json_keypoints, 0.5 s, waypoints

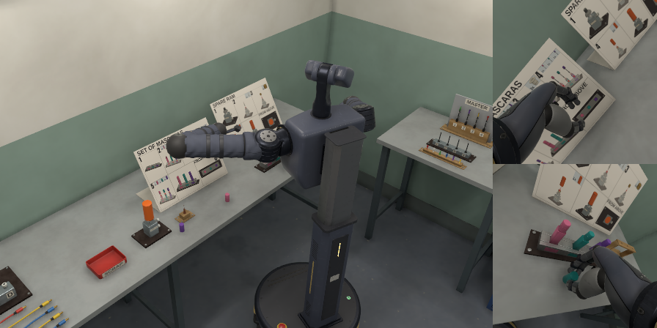R 420 -88 40, 0 0 -100, 100 -9 0, 12, tips 15 32 124, 24 59 126, 6 60 125, -10 40 63, -21 39 56. L 468 280 170, 0 -1 -100, -100 0 0, 31, tips 15 -24 125, 24 -70 125, 7 -70 125, -10 -41 66, -22 -39 60. Base. Camera -1287 996 1494, 72 -36 -59, -45 -89 0
{"right": {"points": [420.0, -88.9, 160.0, 404.2, -87.0, 40.0, 436.2, -89.9, 40.1], "thumb": [14.9, 32.2, 124.0], "index": [24.5, 59.1, 125.7], "middle": [5.7, 59.7, 124.7], "ring": [-10.0, 40.2, 62.7], "little": [-20.9, 39.1, 56.5]}, "left": {"points": [468.4, 281.2, 289.5, 442.8, 280.3, 169.5, 493.6, 280.4, 169.5], "thumb": [15.2, -23.9, 124.6], "index": [23.9, -69.8, 125.5], "middle": [6.5, -69.6, 125.0], "ring": [-9.9, -40.6, 65.6], "little": [-21.5, -38.8, 59.8]}, "base": [0.0, 0.0, 0.000]}

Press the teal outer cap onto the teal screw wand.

{"right": {"points": [462.1, -82.5, 236.6, 451.7, -81.9, 116.6, 472.1, -84.0, 116.6], "thumb": [17.2, 52.9, 116.2], "index": [21.2, 46.3, 120.8], "middle": [5.3, 49.8, 120.8], "ring": [-9.9, 41.2, 57.8], "little": [-20.7, 39.8, 52.6]}, "left": {"points": [468.3, 281.3, 289.5, 442.7, 280.4, 169.5, 493.5, 280.5, 169.4], "thumb": [14.5, -24.0, 124.7], "index": [23.9, -69.5, 125.5], "ring": [-9.9, -40.4, 65.0], "little": [-21.3, -38.7, 59.8]}}
